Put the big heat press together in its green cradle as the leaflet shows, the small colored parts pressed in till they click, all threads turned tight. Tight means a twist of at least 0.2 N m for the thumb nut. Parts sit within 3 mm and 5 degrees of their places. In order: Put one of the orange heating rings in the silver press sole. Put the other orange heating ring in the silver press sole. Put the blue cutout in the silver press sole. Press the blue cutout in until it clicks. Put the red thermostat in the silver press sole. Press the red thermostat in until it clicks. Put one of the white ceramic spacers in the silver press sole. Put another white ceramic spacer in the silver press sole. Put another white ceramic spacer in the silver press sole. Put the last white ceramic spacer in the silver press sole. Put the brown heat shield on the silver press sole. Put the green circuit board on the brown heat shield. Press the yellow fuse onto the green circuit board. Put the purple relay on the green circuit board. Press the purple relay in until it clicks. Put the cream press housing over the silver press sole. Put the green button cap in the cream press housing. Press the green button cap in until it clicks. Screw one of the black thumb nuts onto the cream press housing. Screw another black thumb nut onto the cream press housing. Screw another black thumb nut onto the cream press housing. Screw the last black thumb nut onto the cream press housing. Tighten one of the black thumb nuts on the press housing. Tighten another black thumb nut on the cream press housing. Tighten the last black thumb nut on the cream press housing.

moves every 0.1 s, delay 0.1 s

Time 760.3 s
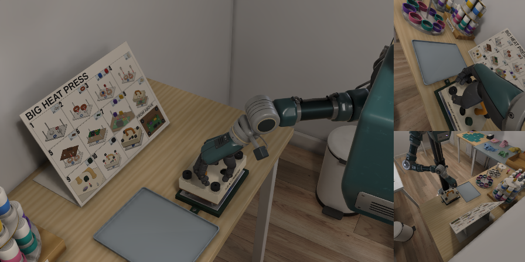C542 R510729457500600500400500491033t515523624i524570625m506571625r490540566l479539560e614681477

R501514499
R501513499
R500508498
hold
hold
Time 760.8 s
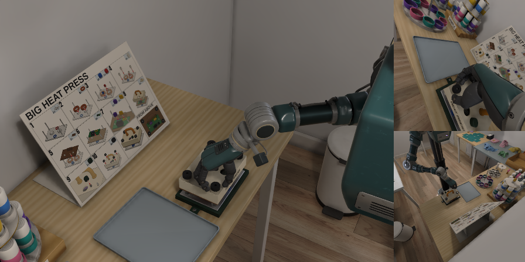C542 R510735458500600500400500490033t515523624i524570625m506571625r490540566l479539560e614682476

hold
R501500499t500505500i500495500m500495500
Rt500511500i500489500m500490500
Rt500511500i500489500m500489500
Rt501504499i500498499m500498499
Rt502516494i499495497m500495496r500500498l500501498
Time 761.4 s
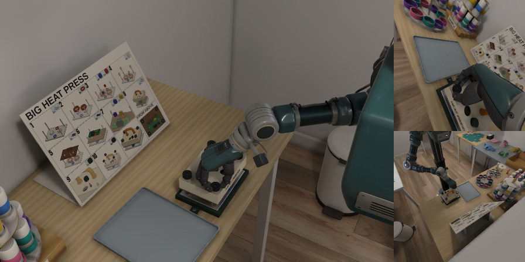C542 R510735458500600500400500490019t515529625i524562626m506564626r490540566l479539560e614682476

Rt503529488i498488495m499488494r500500497l501500497
R500499499500504500500t504533485i497485494m499485493r500500497l501501497
R499498499500512500500t503531486r500500497l501501497
R499498499500518500500t503532486i497484494m500484493r500500497
R499498499501520500500r500500497l500500498
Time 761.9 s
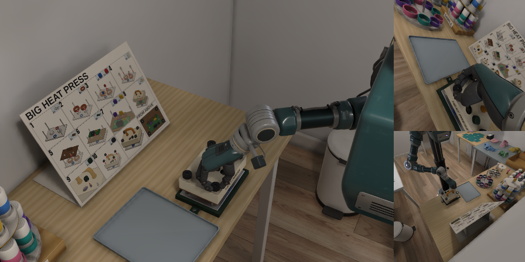C542 R510735457501600500400501504016t513532624i523562624m506564624r490540561l479540555e615685471

R499498500501520501500t506532485i498485495m499483493r500500497l500500498
R500498500500520501500
R500498500500521500500t509533485i498487495r500501497l500501498
R499498500501521500500
R499498500501518500500
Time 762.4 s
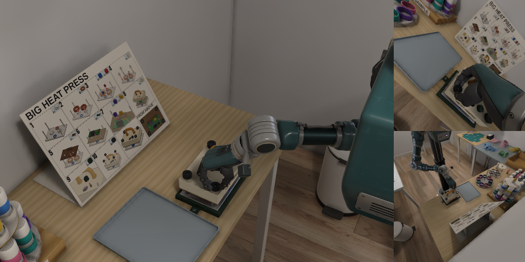C542 R510735457500600500408501538015t511532623i523560624m506565625r490541557l478541552e614693457

R500498500500513500500t510533485m499482492r499501499l500501498
R500498501500509500500
R500498501501507500500t512532485m499481491r500501499
R500498500501507500500
R500498500501507500500
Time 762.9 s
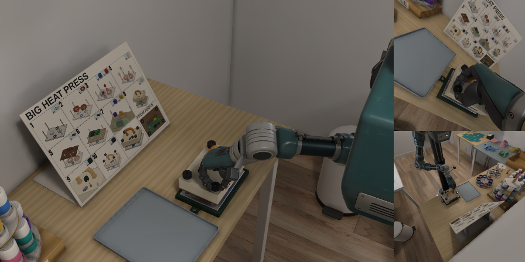C542 R510735457500600500415500553015t510532623i524560624m508565625r490542556l478542551e612696450

R500498500500507500500
R500498500500507500500t513533485r499501500
R500498500500508500500
R500498500501508500500
R500498500501507500500
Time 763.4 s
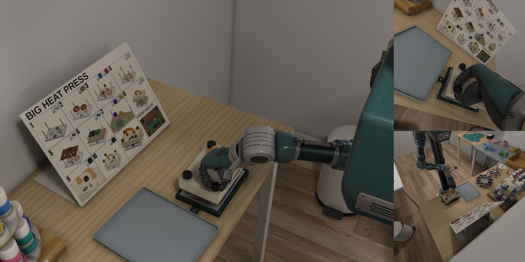C542 R510735457500600500422500562015t511532623i524560624m508565625r490543556l478542551e611698446

R501498500500507500500t514533484
R501498500500510500500
R500499500500515500500e490505484
R500499500500516500500
R501499499500499500500
